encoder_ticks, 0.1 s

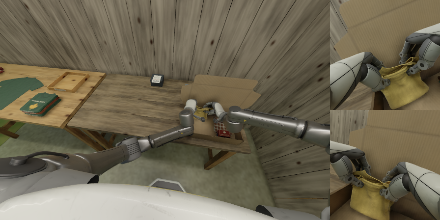R joints 49 60 -78 103 160 31 -53, 664 -204 110, 39 46 -80, 90 0 44, 6, tips 17 41 134, 24 62 135, 6 63 135, -11 58 132. L joints 29 2 -55 78 -31 -52 82, 664 -126 111, 42 -27 -86, -90 0 -44, 6, tips 17 -40 134, 25 -62 134, 6 -62 135, -11 -58 132. Torso joints 843. Base. Head 9 52. Camera 130 9 735, 61 9 -79, 15 -99 0
2611,2736,1157,3225,3869,2403,1443,6,17,41,134,24,62,135,6,63,135,-11,58,132,2382,2070,1427,2933,1690,1452,2985,6,17,-40,134,25,-62,134,6,-62,135,-11,-58,132,843,0,0,2048,2146,2635

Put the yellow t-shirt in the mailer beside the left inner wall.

2599,2730,1160,3221,3856,2404,1447,0,18,52,130,23,56,133,6,59,134,-11,58,132,2372,2069,1425,2927,1674,1462,2996,0,19,-60,127,23,-53,131,6,-55,132,-11,-57,131,843,0,0,2048,2146,2635
